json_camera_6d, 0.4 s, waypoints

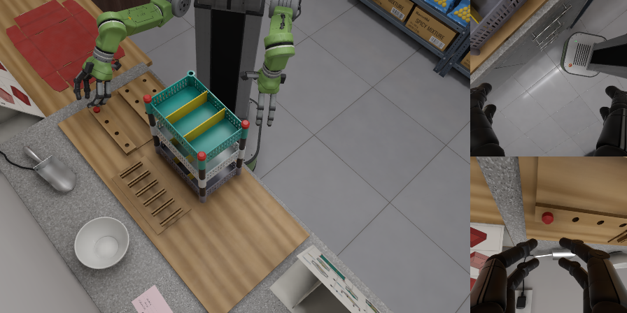R -479 -187 1296, -43 80 42, 80 55 -24, 33, tips 18 -25 147, 18 25 147, -18 24 146, -18 -24 146. L 88 -184 1306, -14 47 87, -3 -88 47, 126, tips 18 91 135, 18 -91 135, -18 -92 135, -18 91 135. Base. Camera 1184, 6 -48 -88
{"right": {"position": [-0.479, -0.187, 1.296], "rotation": [0.425, -0.229, 0.876, 0.798, 0.551, -0.243], "gripper": 0.033, "thumb": [0.018, -0.025, 0.147], "index": [0.018, 0.025, 0.147], "middle": [-0.018, 0.024, 0.146], "ring": [-0.018, -0.024, 0.146]}, "left": {"position": [0.088, -0.184, 1.306], "rotation": [-0.990, -0.041, -0.132, -0.027, -0.880, 0.473], "gripper": 0.126, "thumb": [0.018, 0.091, 0.135], "index": [0.018, -0.091, 0.135], "middle": [-0.018, -0.092, 0.135], "ring": [-0.018, 0.091, 0.135]}, "base": [0.000, 0.000, 0.000]}

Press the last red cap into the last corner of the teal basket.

{"right": {"position": [-0.482, -0.174, 1.321], "rotation": [0.443, -0.203, 0.873, 0.775, 0.576, -0.259], "gripper": 0.034, "thumb": [0.018, -0.024, 0.147], "index": [0.018, 0.025, 0.147], "middle": [-0.018, 0.024, 0.146], "ring": [-0.018, -0.023, 0.146]}, "left": {"position": [0.088, -0.184, 1.306], "rotation": [-0.990, -0.040, -0.132, -0.027, -0.881, 0.473], "gripper": 0.126, "thumb": [0.018, 0.091, 0.135], "index": [0.018, -0.091, 0.135], "middle": [-0.018, -0.091, 0.135], "ring": [-0.018, 0.091, 0.135]}, "base": [0.000, 0.000, 0.000]}
